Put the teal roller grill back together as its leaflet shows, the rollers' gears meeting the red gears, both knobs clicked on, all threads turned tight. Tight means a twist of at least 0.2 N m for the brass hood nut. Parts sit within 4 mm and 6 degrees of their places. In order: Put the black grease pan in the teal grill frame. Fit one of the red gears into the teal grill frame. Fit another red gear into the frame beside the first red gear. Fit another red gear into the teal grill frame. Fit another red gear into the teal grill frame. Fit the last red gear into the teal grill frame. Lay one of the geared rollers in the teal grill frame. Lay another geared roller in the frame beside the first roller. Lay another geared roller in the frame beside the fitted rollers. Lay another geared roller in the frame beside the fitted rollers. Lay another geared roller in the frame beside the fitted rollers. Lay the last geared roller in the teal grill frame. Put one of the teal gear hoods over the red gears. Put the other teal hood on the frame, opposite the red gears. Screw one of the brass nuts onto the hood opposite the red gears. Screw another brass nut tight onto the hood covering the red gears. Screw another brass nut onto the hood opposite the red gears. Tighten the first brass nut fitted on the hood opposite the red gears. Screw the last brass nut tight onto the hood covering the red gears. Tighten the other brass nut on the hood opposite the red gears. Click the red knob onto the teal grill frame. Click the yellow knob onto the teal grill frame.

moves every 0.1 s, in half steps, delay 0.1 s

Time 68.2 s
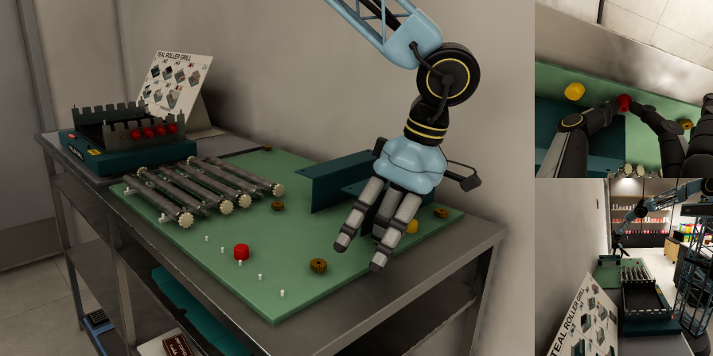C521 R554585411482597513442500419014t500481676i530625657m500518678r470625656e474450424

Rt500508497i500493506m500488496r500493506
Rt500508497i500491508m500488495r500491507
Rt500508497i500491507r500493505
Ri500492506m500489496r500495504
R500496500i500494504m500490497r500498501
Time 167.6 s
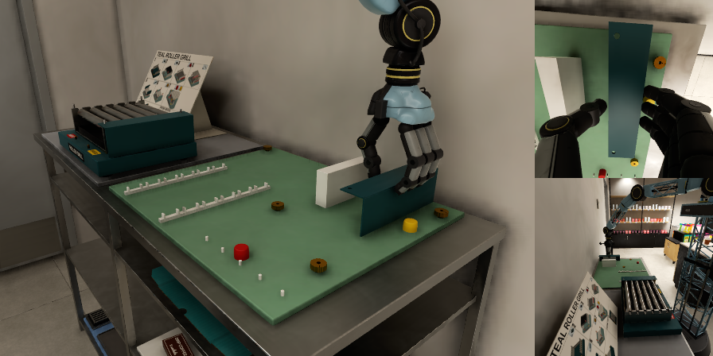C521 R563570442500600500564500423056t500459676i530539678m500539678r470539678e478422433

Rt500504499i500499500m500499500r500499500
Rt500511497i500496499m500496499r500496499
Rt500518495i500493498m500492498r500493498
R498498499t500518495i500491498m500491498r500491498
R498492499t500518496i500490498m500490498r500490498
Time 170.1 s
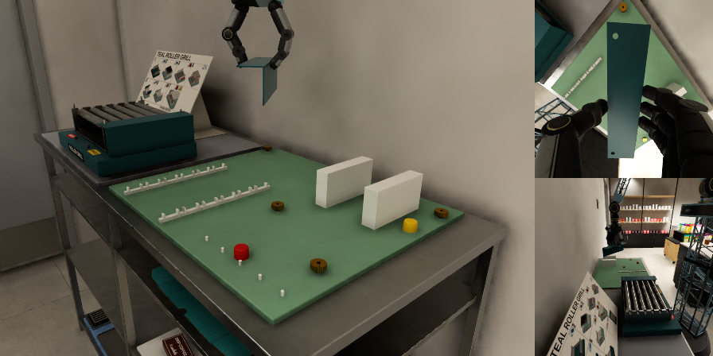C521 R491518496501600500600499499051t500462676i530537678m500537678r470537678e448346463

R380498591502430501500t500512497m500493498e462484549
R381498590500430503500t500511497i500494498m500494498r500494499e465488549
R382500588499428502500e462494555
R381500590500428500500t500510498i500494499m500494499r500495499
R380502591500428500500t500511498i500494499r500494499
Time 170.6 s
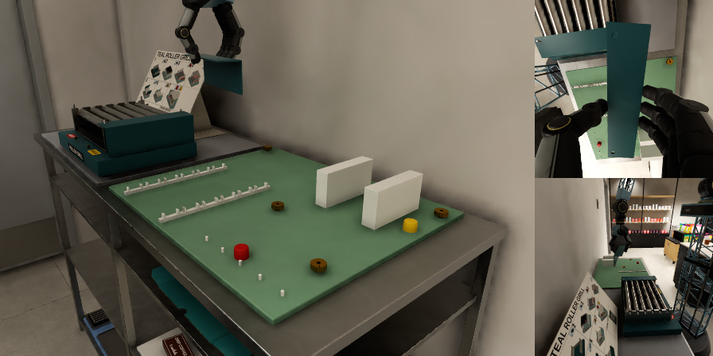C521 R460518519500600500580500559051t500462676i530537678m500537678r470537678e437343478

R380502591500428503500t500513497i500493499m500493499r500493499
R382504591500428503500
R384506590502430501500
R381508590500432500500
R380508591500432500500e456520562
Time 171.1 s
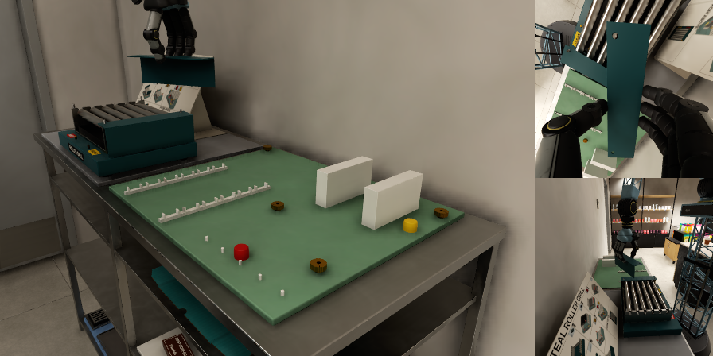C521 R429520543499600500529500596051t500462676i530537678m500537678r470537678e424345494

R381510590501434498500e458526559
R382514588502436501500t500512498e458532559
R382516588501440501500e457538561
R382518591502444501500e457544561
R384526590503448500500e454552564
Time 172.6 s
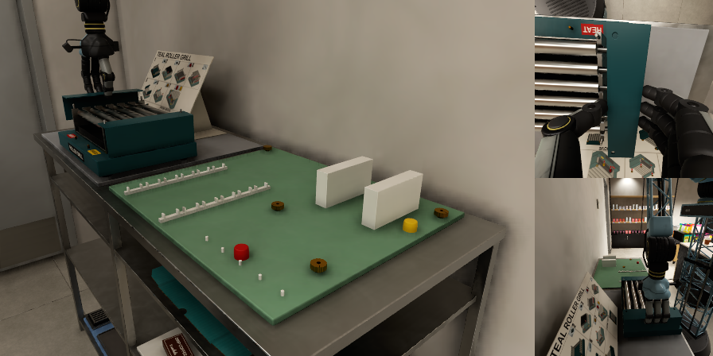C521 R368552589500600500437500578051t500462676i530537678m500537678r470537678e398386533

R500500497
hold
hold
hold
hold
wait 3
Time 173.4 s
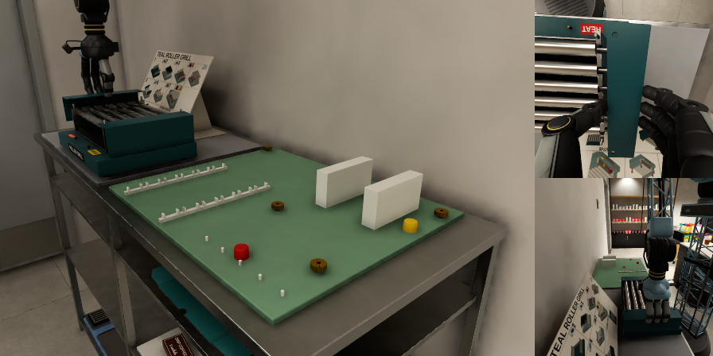C521 R368552589500600500437500578051t500462676i530537678m500537678r470537678e397386533

R503498497
R504498493
R512498484
R517498475
R519502472500500503500
R516506476
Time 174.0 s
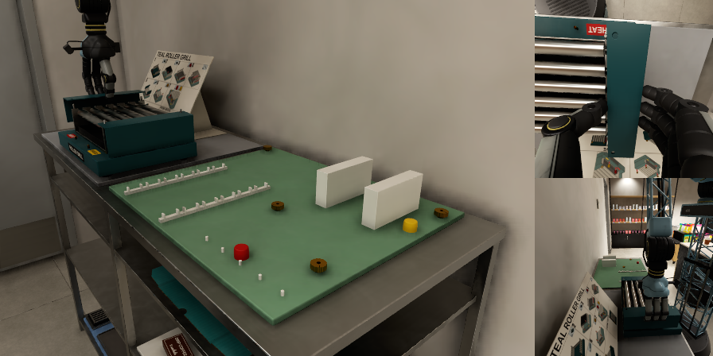C521 R371552585499600500437499578051t500462676i530537678m500537678r470537678e399384532

R509510487
R501514496
R498516499
R500516500
R501510498
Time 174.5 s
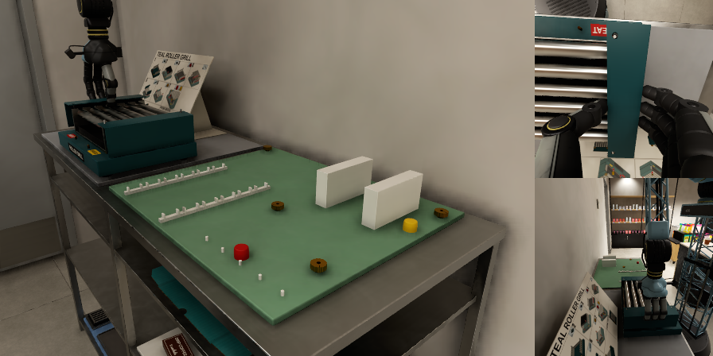C521 R372556583498600500437499578051t500462676i530537678m500537678r470537678e400386532

R501506498
hold
hold
Rt500512498i500493499m500493499r500493499
R498498499
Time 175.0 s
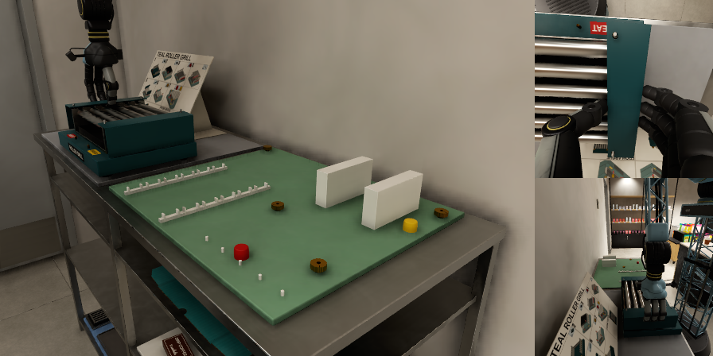C521 R372557583499600500437499578051t500462676i530537678m500537678r470537678e400387532

R498500499t500509498i500494499m500494499r500495499
Rt500503500i500498500m500498500r500498500
R498498499t500499500i500501500m500501500r500501500e507502498
hold
Rt500499500i500501500m500501500r500501500
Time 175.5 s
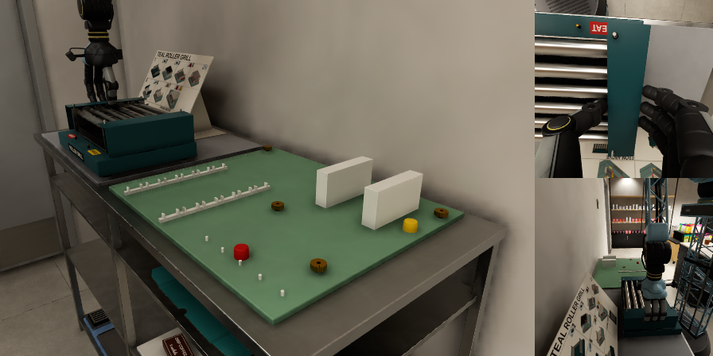C521 R372557583499600500437499578054t500461676i530538678m500538678r470538678e400387532

Rt500499500i500501500m500501500r500501500
Rt500497500i500503500m500503500r500503500
Rt500492500i500506500m500506500r500506500
R500498497t500490500
R501492498t500490500
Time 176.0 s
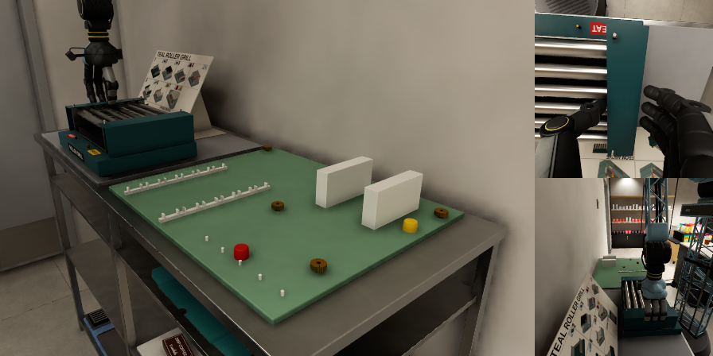C521 R372557583499600500437499578063t500456676i530543678m500543678r470543678e400387532

R500478500
R500464500t500498500
R500452500t500502500
R500448500
R500460500
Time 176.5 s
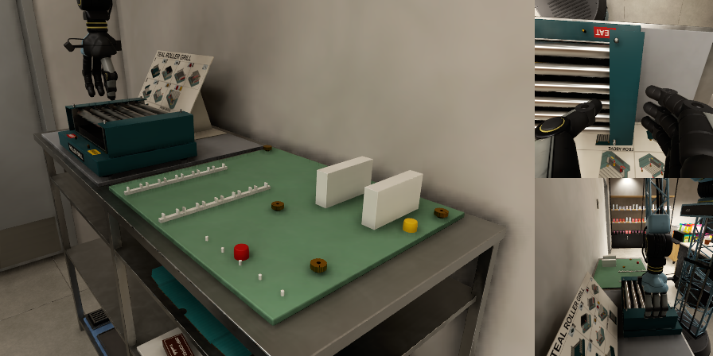C521 R372548583498600500437499578069t500451676i530544678m500544678r470544678e401379529

R500478500
Rt500501500
hold
R501500498
hold
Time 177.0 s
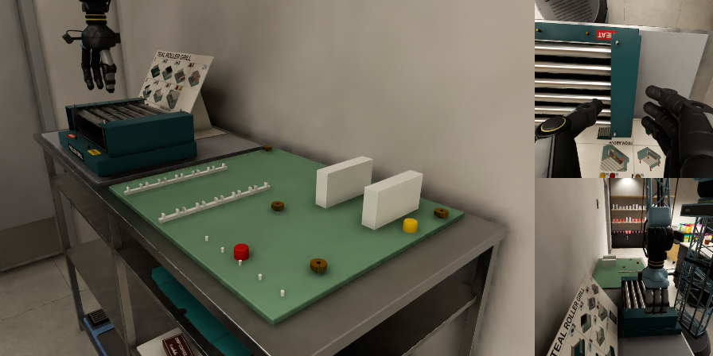C521 R372545583498600500437499578068t500452676i530544678m500544678r470544678e402377529

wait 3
R500498500
Re503502497
hold
Re504504495
Re502504494
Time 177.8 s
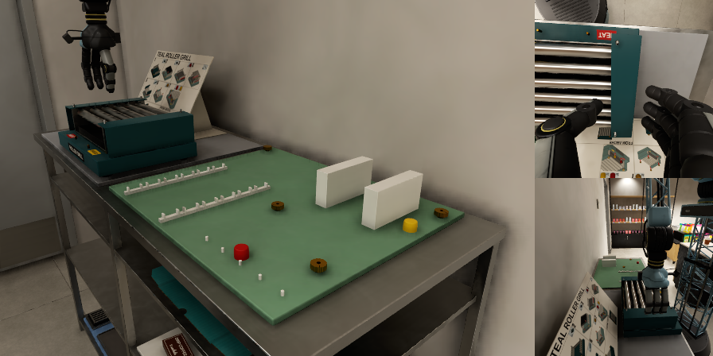C521 R372545583498600500437499578068t500453676i530544678m500544678r470544678e402377528

Re502506491
Re502506491
Re504506490
R500498500e504508490
Re505508488
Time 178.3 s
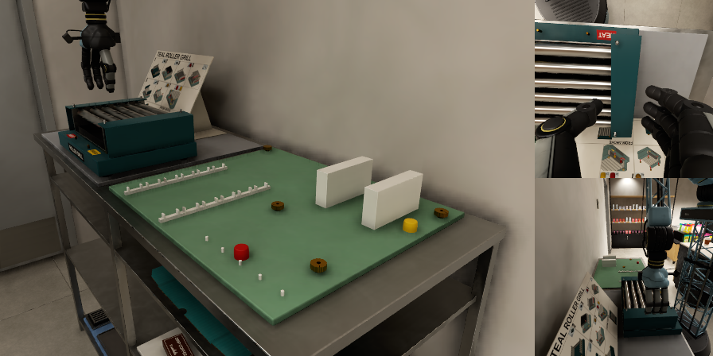C521 R372545583498600500437499578068t500453676i530544678m500544678r470544678e403379526

Re506510487
Re506510487
Re505510486
Re503512484
Re505516483
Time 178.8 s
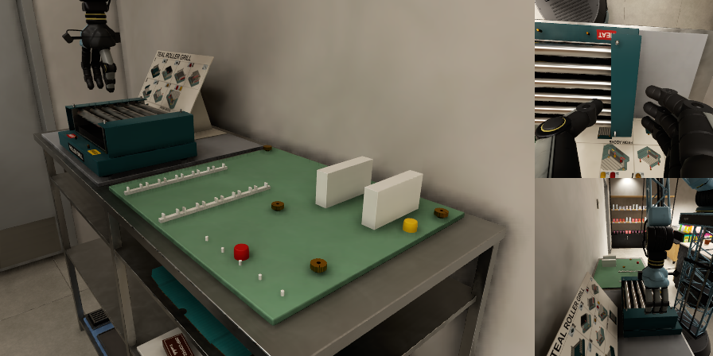C521 R372544583498600500437499578068t500453676i530544678m500544678r470544678e404381522

Re506514481
Re506514481
Re506514481
Re503516481
Re503516481
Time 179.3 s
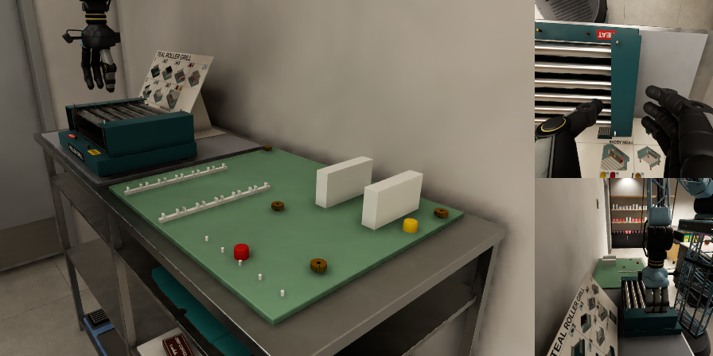C521 R372544583498600500437499578068t500453676i530544678m500544678r470544678e405385517

Re503516481
Re503516481
Re503518481
Re503518481
Re503518481
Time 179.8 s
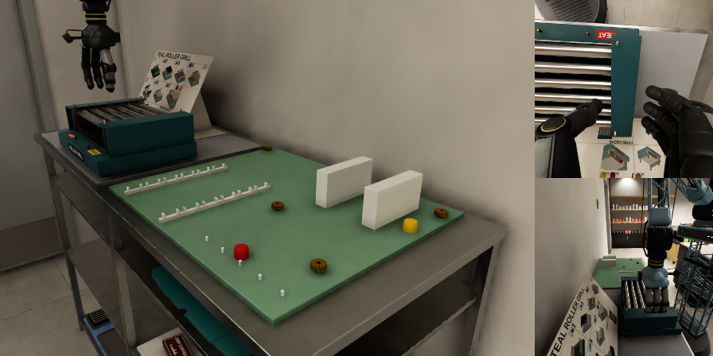C521 R372545583498600500437499578068t500453676i530544678m500544678r470544678e405389512

Re502518480
Re502520480
Re502520480
Re502520480
Re502520480
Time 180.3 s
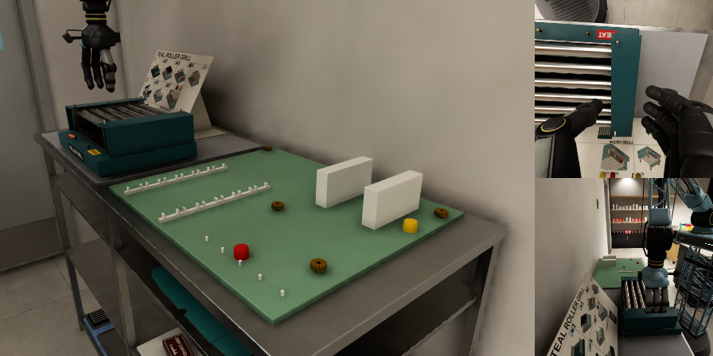C521 R372544583498600500437499578068t500453676i530544678m500544678r470544678e406394507

Re500520482
Re500520482
Re500522482
Re499522480
Re499522480
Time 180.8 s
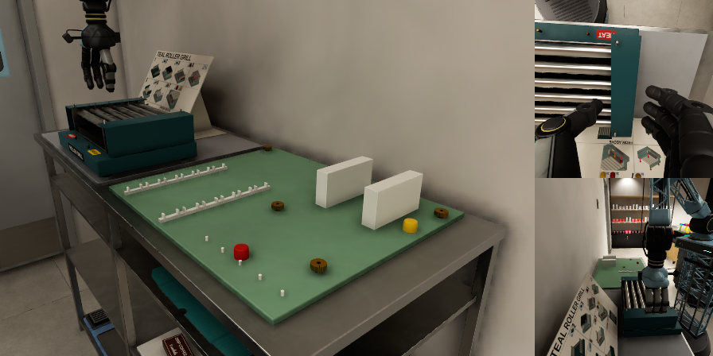C521 R372544583498600500437499578068t500453676i530544678m500544678r470544678e406399502

Re499522480
R501500498e499522483
Re499520486
Re498516490
R500502500e497514492
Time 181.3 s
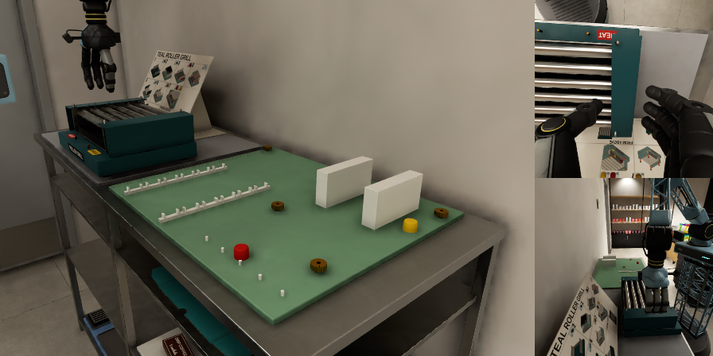C521 R372544583498600500437499578068t500453676i530544678m500544678r470544678e405403497

R500502500e498512493
Re500512494
hold
Re500508497
R500502500
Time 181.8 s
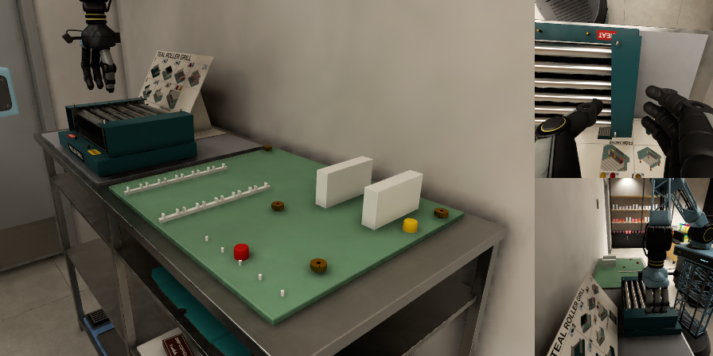C521 R372545583498600500437499578068t500453676i530544678m500544678r470544678e405406496

hold
hold
R501494498t500502500i500498500m500498500r500498500
R503486497t500505500i500495500m500495500r500495500
R516468488
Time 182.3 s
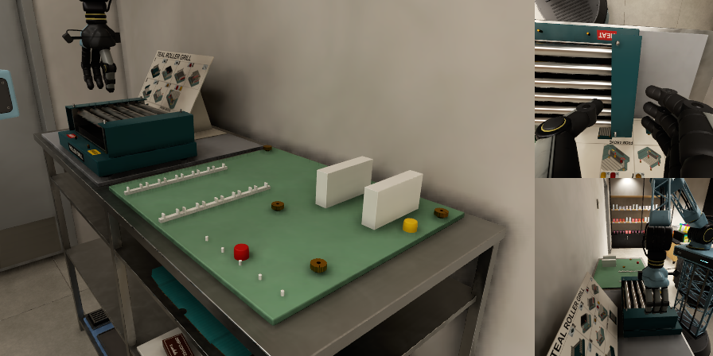C521 R372543583498600500437499578065t500454676i530543678m500543678r470543678e405405495

R534452477500502500500t500505500i500495500m500494500r500495500
R565452456500506500500t500505500i500496500r500496500
R591464439500508500500t500506499i500496499m500496499r500496499
R609480428498512499500t500501500i500498500m500499500r500498500e535472421
R614492425497514500500t500501500e536478425
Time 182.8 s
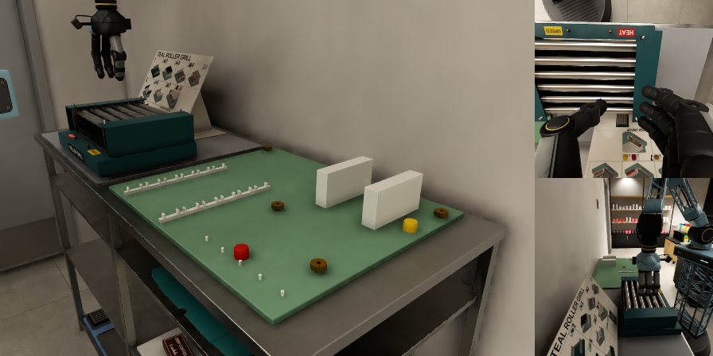C521 R390534571499600501442499581052t500461676i530537678m500537678r470537678e410396479

R616500423497518500500e532480430
R616502423500520500500
R617502422498520499500
R617502422498522499500
R616502423498524499500
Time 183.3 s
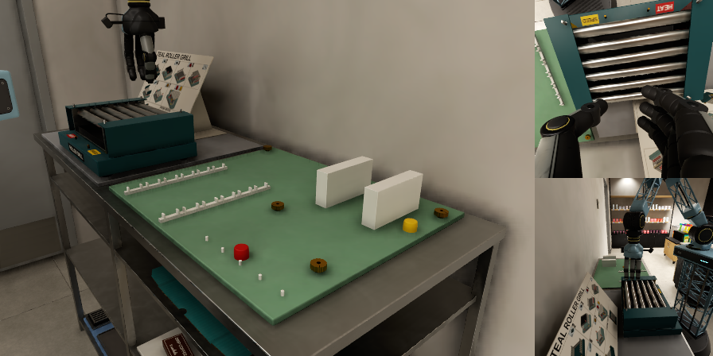C521 R420534551499600501457499590053t500460676i530537678m500537678r470537678e416391461

R614504422498524499500e526496443
R616502423500526500500
R617502422500526500500
R616502423498526499500
R614502422498528499500
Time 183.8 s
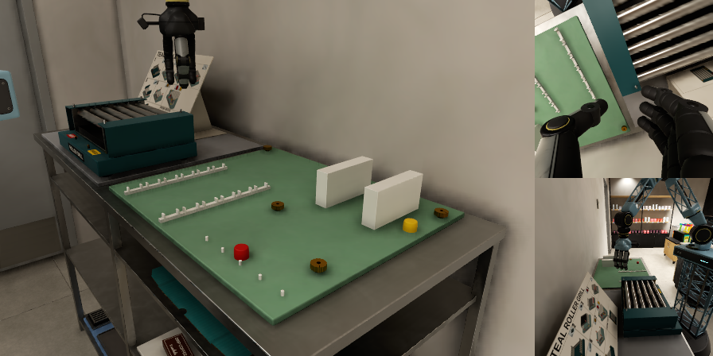C521 R450534531499600501478499598053t500460676i530537678m500537678r470537678e422391447

R616502423498528499500
R617502422498528499500e530512457
R616502423499528499500
R616502423498528499500
R616502423498528499500
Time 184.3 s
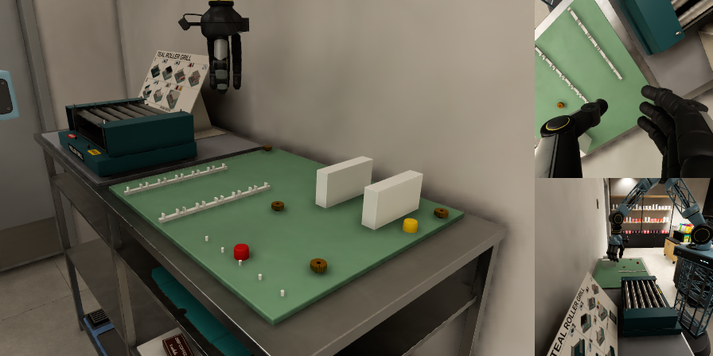C521 R480535511499600500503500600053t500460676i530537678m500537678r470537678e430394436

R616502423498528499500
R616504423500526497500e536526465
R614506422500524497500
R614506422501524498500
R616506423500524500500
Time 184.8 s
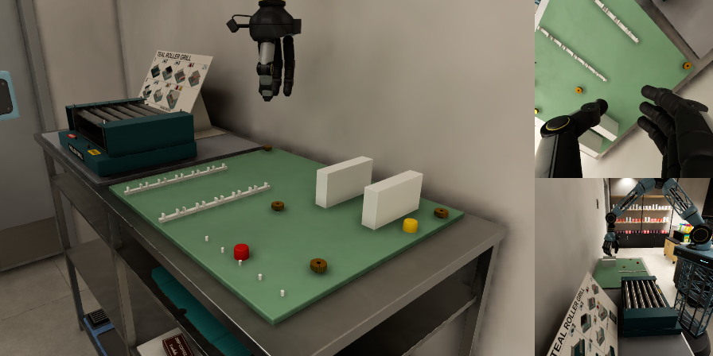C521 R510536491499600500527500596053t500460676i530537678m500537678r470537678e439401428

R616508423498522499500
R616508423498522499500e547546474
R614510425500520497500e548552473
R616512423500518497500e549558474
R614518425500516497500
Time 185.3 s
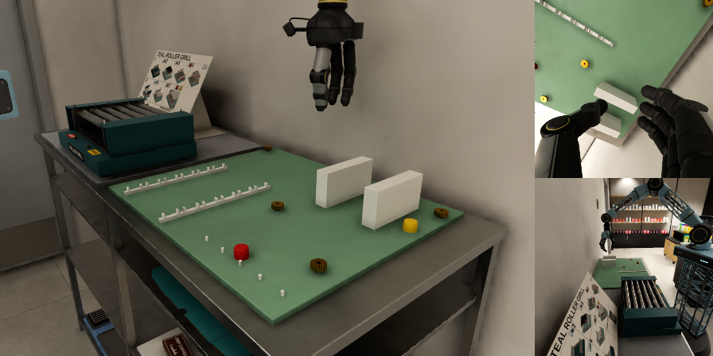C521 R540538472499600500544500590053t500460676i530537678m500537678r470537678e452414421

R614520425498514499500
R613524423498508499500
R611530425500504497500
R605540430500502497500
R598546437
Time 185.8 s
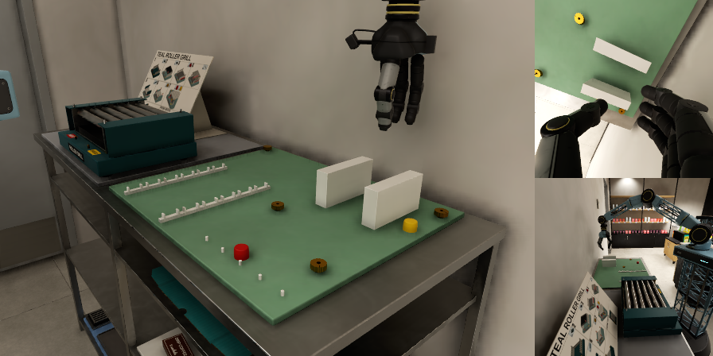C521 R569545452499600500551500586053t500460676i530537678m500537678r470537678e466437418

R589562445
R579578450e545624518
R560590462e536616529
R544594477e523604525
R525584490e514580518
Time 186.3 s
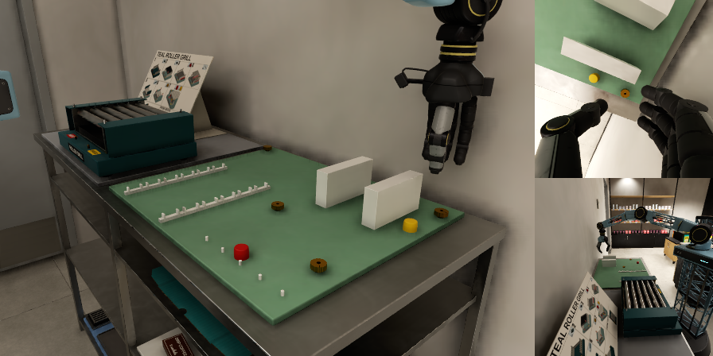C521 R587565440499600500551500586053t500460676i530537678m500537678r470537678e477468422

R510568495
R503540500
R502520501
hold
hold
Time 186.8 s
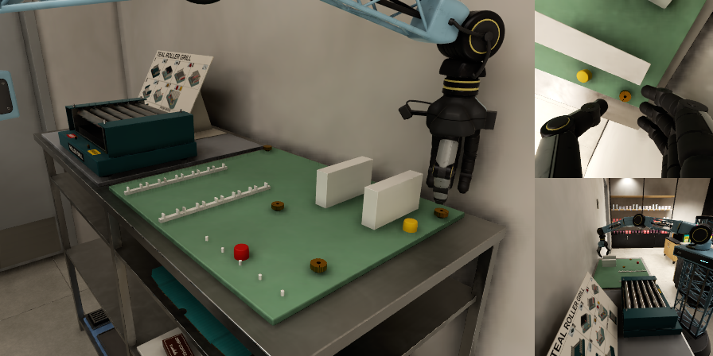C521 R589575439500600500551500586053t500460676i530537678m500537678r470537678e478476423

R499500502
hold
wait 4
R499502502t500503500i500496500m500496500r500496500
R499508502t500507500i500492500m500492500r500492500
R502524501t500510500i500489500m500489500r500489500
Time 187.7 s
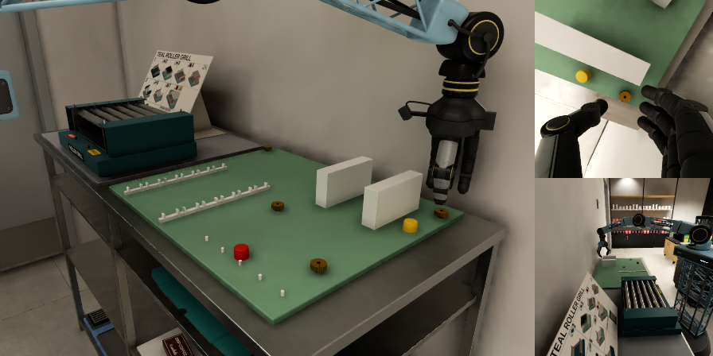C521 R589575440500600500551500586050t500461676i530535678m500536678r470535678e478476423

R502538501t500512500i500488500m500489500r500489500
R502550501t500512500i500488500m500488500r500488500
R503546503t500512500i500489500m500488500r500489500
R500536503t500507500i500494500m500494500r500494500
R502520501t500505500i500496500m500499500r500495500
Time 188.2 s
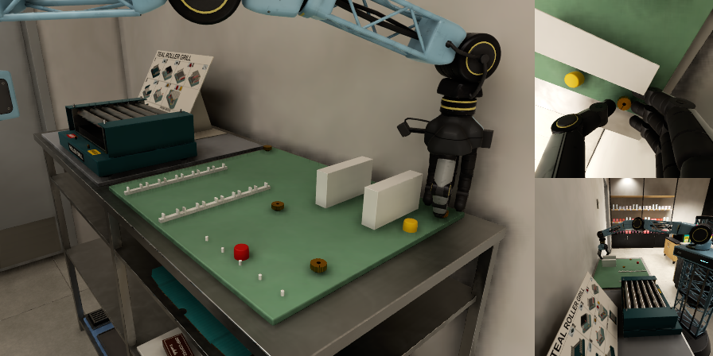C521 R589586440500600500551500586019t500477676i530518679m500520679r470519679e479486425

Rt500503499i500499499m500497499r500499499
Rt500506497i500497498m500495498r500497498
R500508500t500510496i500496498m500492498r500496498
hold
Rm500493498
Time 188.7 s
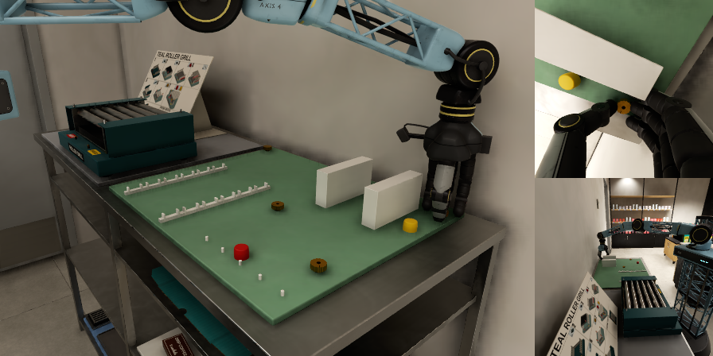C521 R589586440500600500551500586019t500478675i530514677m500520678r470514677e479486425

hold
hold
R500502500
R500492500
R499462502
R495426503i500499500m500490498
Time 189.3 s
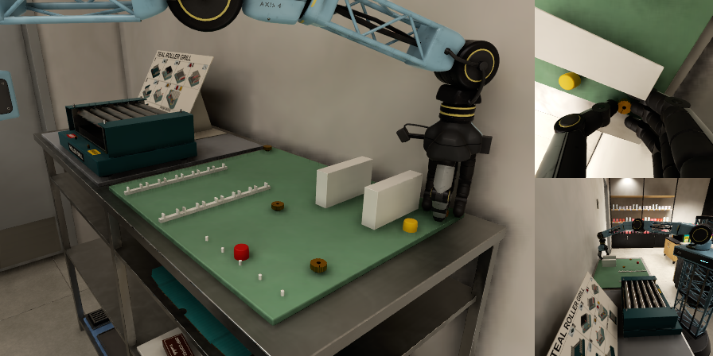C521 R589586440500600500551500586019t500479675i530513677m500522679r470513677e479483424

R489388506
R481370513t500506498m500488497
R470364525502498501500e476382484
R458368532502492501500e468380485
R445382542500484500500e463378491
